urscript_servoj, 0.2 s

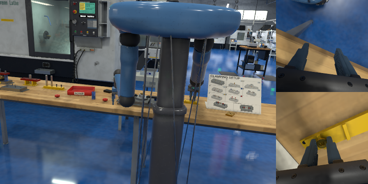R joints 17 35 60 0 -95 14, 612 -381 40, 0 -1 -100, 51 86 -1, 25. L joints 10 -4 119 0 -114 -10, 390 270 60, 0 0 -100, 0 100 0, 62. Torso joints 746. Base. Camera -1220 272 600, 96 -9 -27, -8 -100 5
servoj([0.2990, 0.6102, 1.0426, -0.0063, -1.6543, 0.2400]) # right
rq_move(188) # right
servoj([0.1731, -0.0759, 2.0726, -0.0003, -1.9960, -0.1740]) # left
rq_move(87) # left
set_torso([0.746])
set_base([0.000, 0.000, 0.0000])

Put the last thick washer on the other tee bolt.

servoj([0.2989, 0.6099, 1.0594, -0.0063, -1.6704, 0.2401]) # right
rq_move(215) # right
set_base([0.000, 0.000, -0.0002])
